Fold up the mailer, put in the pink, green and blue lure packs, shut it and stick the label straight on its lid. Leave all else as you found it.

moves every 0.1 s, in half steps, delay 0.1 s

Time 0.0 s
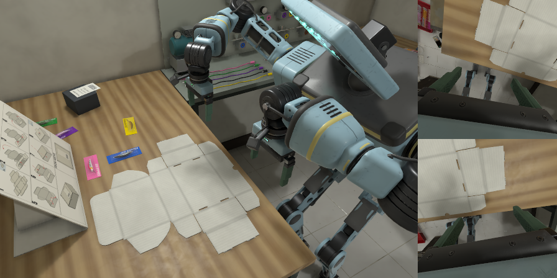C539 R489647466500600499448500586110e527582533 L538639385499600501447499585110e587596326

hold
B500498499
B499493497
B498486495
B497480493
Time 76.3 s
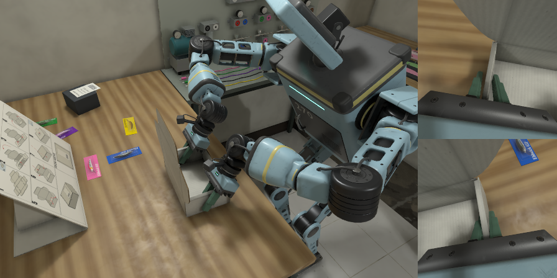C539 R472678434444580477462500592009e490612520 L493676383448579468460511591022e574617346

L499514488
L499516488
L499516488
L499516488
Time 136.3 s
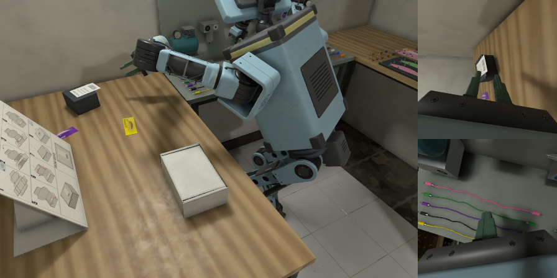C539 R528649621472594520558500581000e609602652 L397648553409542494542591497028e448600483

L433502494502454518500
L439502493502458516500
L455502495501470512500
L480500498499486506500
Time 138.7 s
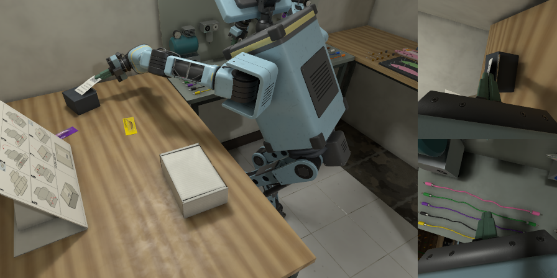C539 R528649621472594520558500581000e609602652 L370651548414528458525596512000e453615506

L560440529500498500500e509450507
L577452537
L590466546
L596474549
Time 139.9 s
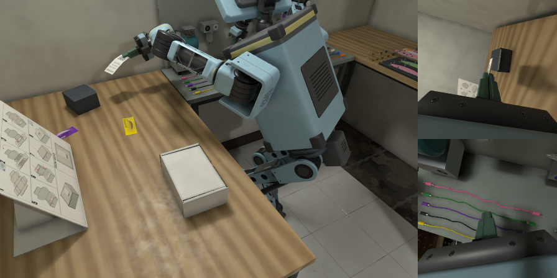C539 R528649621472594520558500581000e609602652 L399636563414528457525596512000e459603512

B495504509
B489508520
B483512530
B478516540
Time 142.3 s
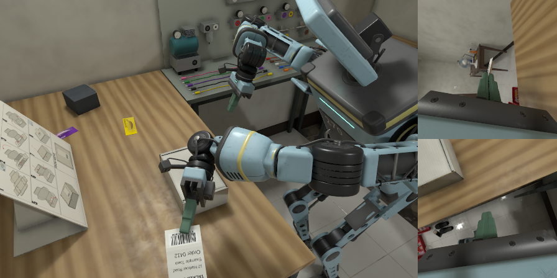C539 R518649470467594490470500595000e542602553 L487636333482528406505596528000e563603349

hold
hold
hold
hold
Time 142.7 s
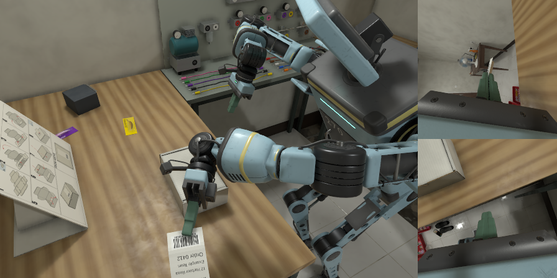C539 R517649470468594490470500595000e542602554 L486636333482528406505596528000e563603350

hold
hold
R475500479502476500500 L499504544498520502500
R451498457504454500500 L500508589498542502500
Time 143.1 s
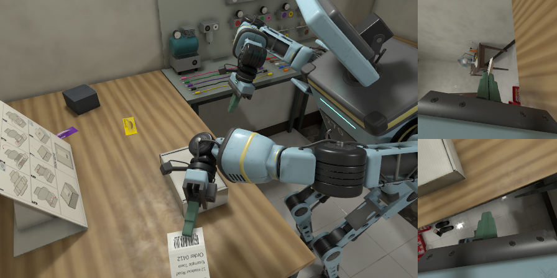C539 R517649470468594489468500595000e541602553 L487636333481528406505596527000e563602349

R440498451504446498500 L500508607498550502500
R440498451504444498500 L498510605498550502500e508478497
R440498451504444500500 L498510607498550502500e504480504
R440498451504444500500 L498508607496550502500e503484506
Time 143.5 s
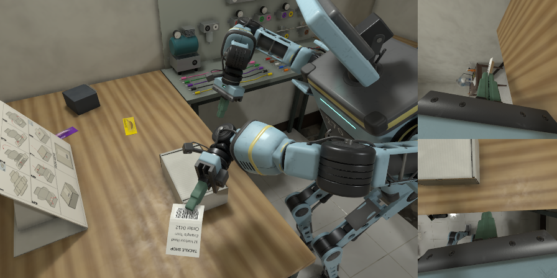C539 R504649459476595481433498574000e534602544 L486638357447525419512597522000e565598348

R440496451504444500500 L498508605496550504500e501490506
R440498451504444500500 L498510605498550504500e499490510
R442498450504444500500 L498510605498550502500e499490510
R442498450504444500500 L498508605498550502500e497494512
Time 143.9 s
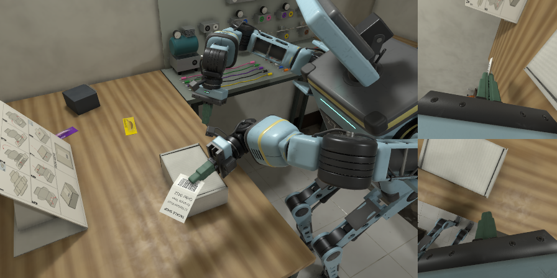C539 R493648450486596476411498545000e529603535 L486639377423522440516598515000e565596349

R440498451504444500500 L500508605498550502500e497498510
R440498451504446500500 L500510605496550502500e497500508
R440498453504446500500 L498508605496550502500e495500513
R440496455504448502500 L497508597498546502500e495500513
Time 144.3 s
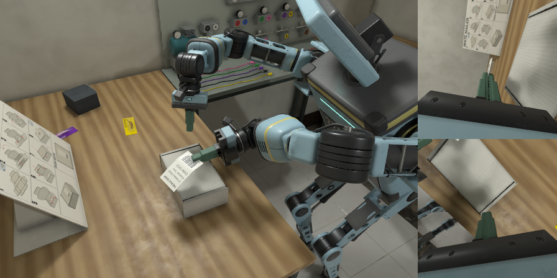C539 R479648437499597476400499500000e521604513 L486641403405519476518598505000e564595353

R449498460504454502500 L499506563500530502500
R456498465502460502500 L501504522
R460498468502464500500 L500500502500502500500
R474498481502476500500
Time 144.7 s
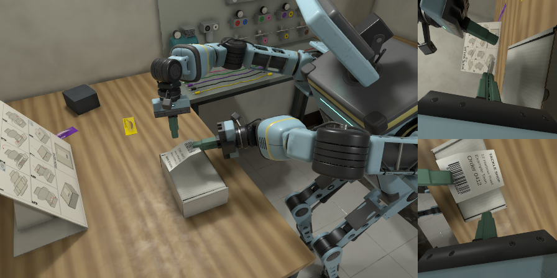C539 R469648429507598479406500466000e520606491 L486642414402518494518598501000e563596354

R489500493
hold
hold
R508504483 L498524502
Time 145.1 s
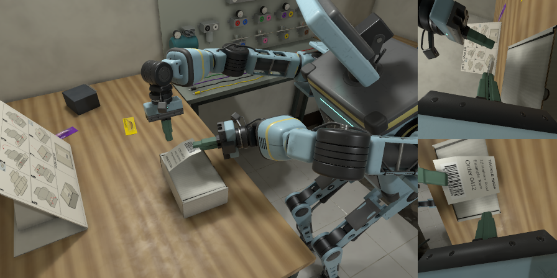C539 R466648427509598481409501460000e520606487 L486642414402518494518598501000e563596354

R516512466 L501546506
R519516457 L511554509
R518514462 L521548512e488528518
R520514461 L526544513
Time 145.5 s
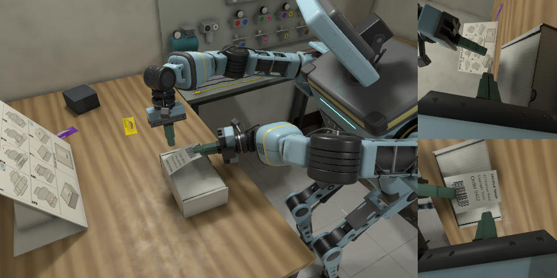C539 R469650421509598481408500460000e520607485 L486650415402518494518598501000e561601355

R520514461 L523540511
R517516460500498500500 L517534508
R516518462e505500475 L511524505
R511532477 L506512501
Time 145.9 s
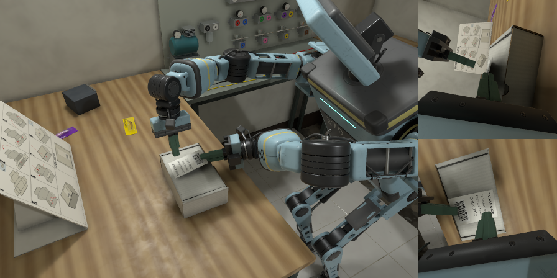C539 R473653413509598481409500459000e521609480 L491659417402518494518598501000e559607358

R505544493
R500546502
R498540502
R500528500
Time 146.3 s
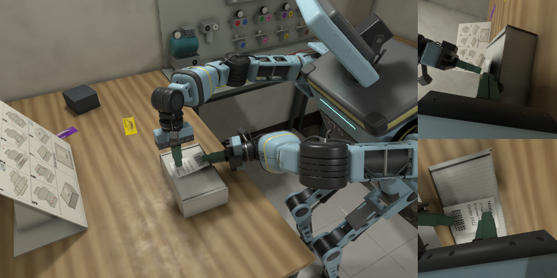C539 R475662410509598481409500459000e521613479 L492660418402518494518598501000e559608358

R500520500
R500516500
hold
hold
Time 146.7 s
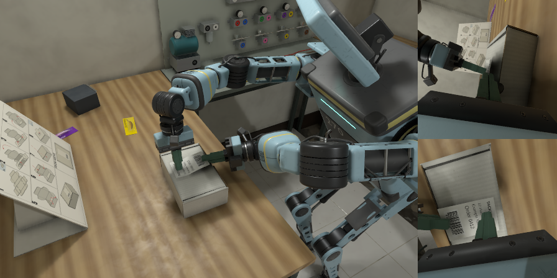C539 R475664410508598480409500459000e520614479 L492660418402518494518598501000e559608358

L502496500500500500512
R500510500 L506492499
R500492500 L526490501e502486502
R504472502 L548490498500500498500e505480495
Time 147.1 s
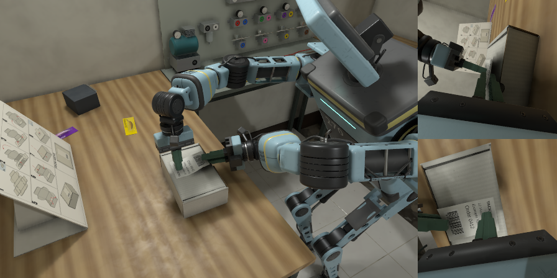C539 R475664410509598481409500459000e520614479 L492659417402517494517598501012e559608358

R527472511 L549484472500498486500e518464462
R553490524 L542478443501498474500e534452430
R547506523 L537470423502498468540e552438409
R525536511 L539476407504496463540e567440402
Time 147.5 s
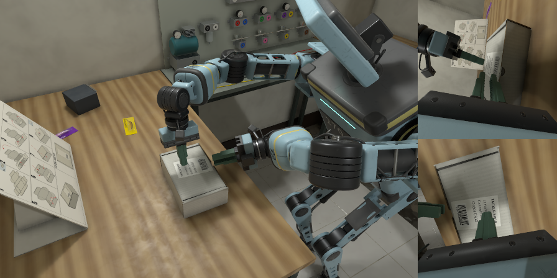C539 R482660413508598481409500459000e519611490 L503655410405530493530595502012e566597345

R508540501 L536474391504492465540e579448400
R500520500 L528476380504490469540e589460401
R500502500 L526478376505488471533e593490399
R500480500 L524480374505486471500e596504406
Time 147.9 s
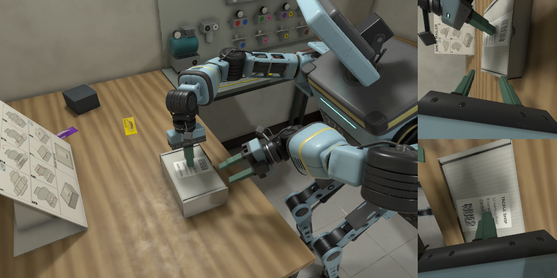C539 R483664414508598480409499459000e519612491 L510650386416553490552585507069e585590323

R517468508 L522480375505486473500e595516416
R551476522 L524478374503486473500e590526427
R555506526 L521482405502490480500e565528450
R530538515 L511492454501494490500e529520476
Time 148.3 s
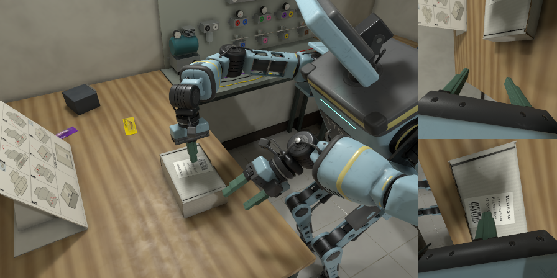C539 R490660417508598481409499459000e519610499 L515645358429569484567573516080e603594308

R506544503 Le505504495
R498524500 L496502498
R498502500 L498500500500500500500
R498476500
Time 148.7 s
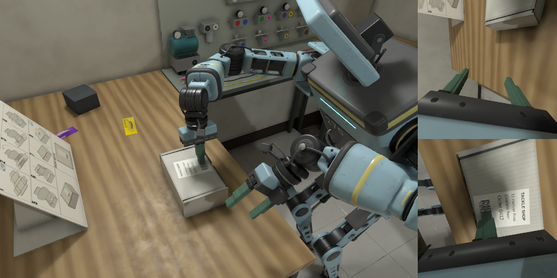C539 R492664418508598480409499459000e518612500 L516644355431570483568571517080e604595307

R494446517500500500540
R485426544500500500540e508462533
R475436577500500500540e508466553
R464456605500500500540e511484575
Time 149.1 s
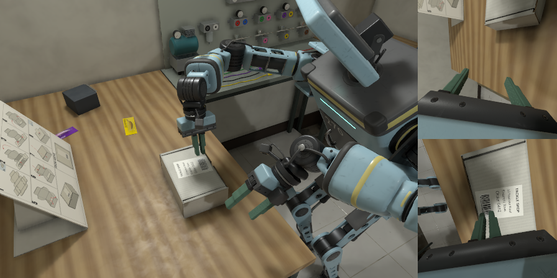C539 R490653424508598481409500459023e520605506 L516645355431571483569571517080e604595307

R460472619500500498540e513494581
R458474622500500500536 L498500500
R460474621
R462474621
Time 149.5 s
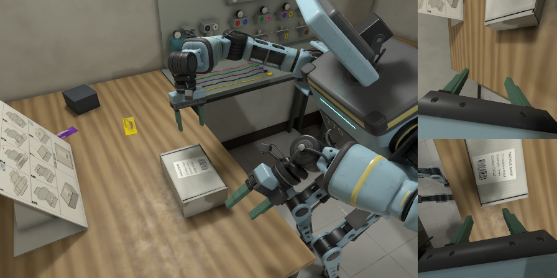C539 R481646450508598481409500459080e523605524 L516645355431571483569571517080e604595307

R469482594e515496543
R485492544
hold
hold
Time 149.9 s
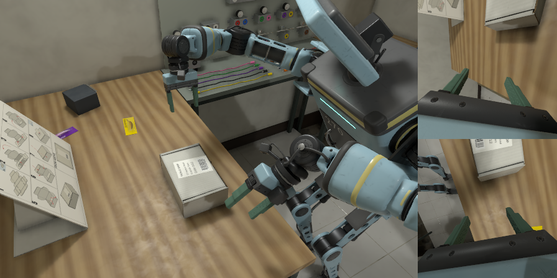C539 R476643466508598480409500459080e526605530 L516645356431571483569571517080e604595307

hold
R509512453500502500486 L478510533514500484480
R517524403502504502500 L454522568531498468500
R518532381502506502500e478500428 L441526583536498462500
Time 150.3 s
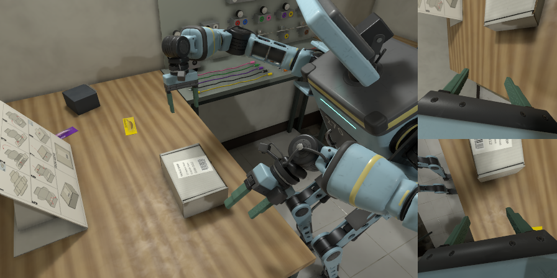C539 R478644459508598481408500460071e523605524 L513646360437577489574564522067e597594311

R519532383500506502500e481496426 L445526583536500464500
R521528385500506504500 L447524585538500463500
R521528387 L447524583538498463500
R519532385500504502500 L445526581538498463500
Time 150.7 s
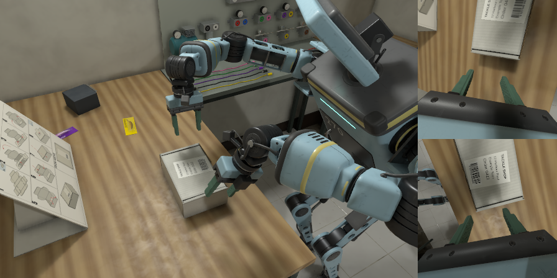C539 R482651433505598482407498464066e520606506 L501652379462592512588532536060e579599324

R517532391500506502500e497506406 L447526577534500466500e432546572
R515538418500504502500e500510430 L464538555524500477500e454540554
R510546448500502502500 L483548526513500490500e477534527
R505544475500502502500 L493544507e493524505
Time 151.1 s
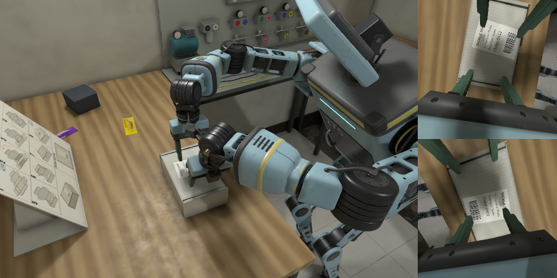C539 R485658414504598483406498466066e519607493 L492658392481593531592505540060e569607335

R501532494 L498532500e498518498
R500518502 L500516500
hold
L500516500
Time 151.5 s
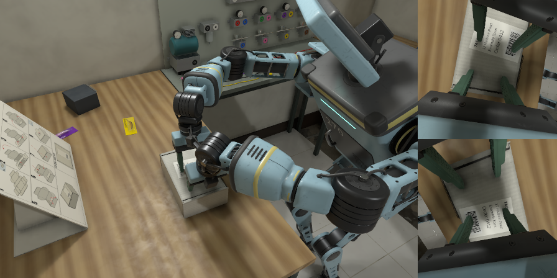C539 R486664411503598482405497467066e519611490 L491663393482592534592503540060e568610336

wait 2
R494506503500496500500
R490506503500494500500
R486506504500492500500
R484506502500490500500
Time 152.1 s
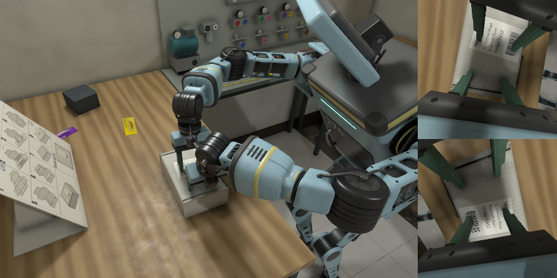C539 R485664411504598482406497465067e519611490 L491663393482592534592503540060e568610336

R484506502500492502500
R486506504500494502500
hold
R492506503
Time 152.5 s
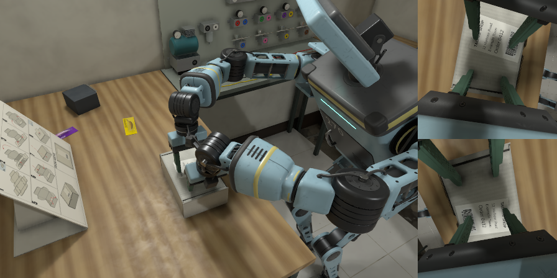C539 R483664411504598482408497460067e519612488 L491663393482592534592503540060e568610336

hold
R494506503500498500500
hold
R496506502
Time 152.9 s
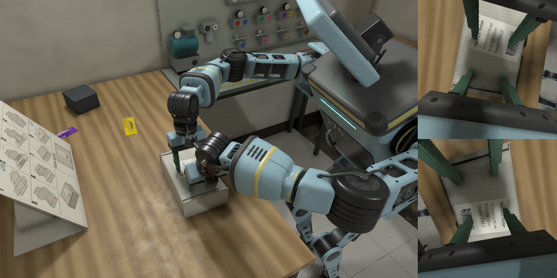C539 R483664411505598482409497459066e519612488 L491663393482592534592503540060e568610336

L500514500
R500500502 L500504500
R500488502502500502513 L502488498498500498520
R501454508 L505456495
R500424520 L513426488
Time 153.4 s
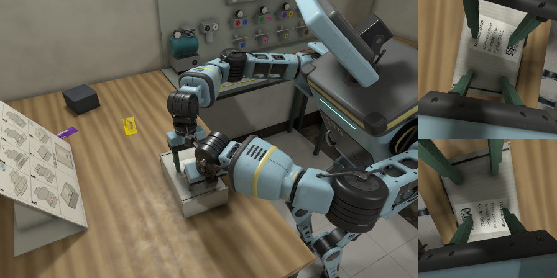C539 R483662412504599483409497459079e519610488 L492661393483593533592502540072e568609336

R499436557e502464550 L540434467e535464458
R494464589e500476585 L564460444500498500500e558470431
R490478606e504492600 L575474433
R492484608500500498500e507498594 L579478432
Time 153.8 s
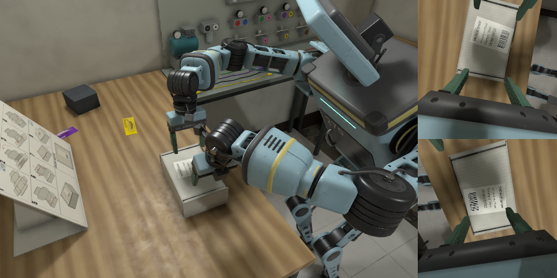C539 R482650426504598483409496459080e520605504 L501649384482593533591504540080e579602324

R492482608e515494593 L579478432
R495484609e518496588 L580480430
R492482608e522498582 L580478430
R492484608e525502578 L575482437
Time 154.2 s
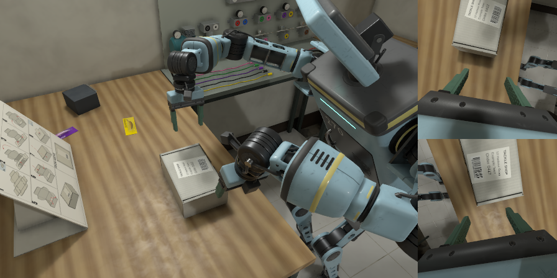C539 R480647449504598483409497459080e524604523 L518644370482593533591504541080e596601309

R492482608e526502571 L546488460
R494484601e530504567
R493492563 L500500500
R496498521
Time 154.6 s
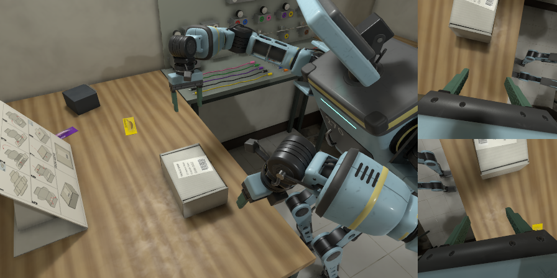C539 R479643469504598483409497459080e528604535 L527642363482593533591504541080e602601306

hold
hold
hold
hold
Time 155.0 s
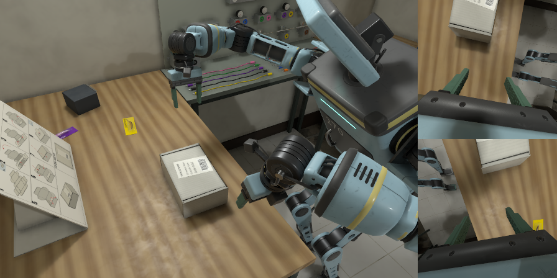C539 R479643472504598483409497459080e529605536 L527642363482593533591503540080e602601306

hold
R500500500
hold
hold
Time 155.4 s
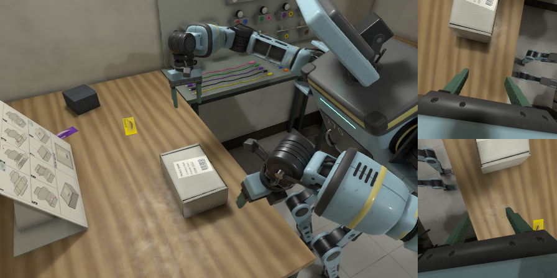C539 R479643472504598483409497459080e529605536 L527642363482593533591503540080e602601306

hold
hold
hold
hold
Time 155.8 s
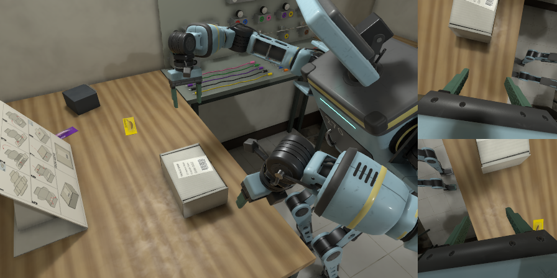C539 R479643472504598483409497459080e529605536 L526642363482593533591503540080e602601306

done
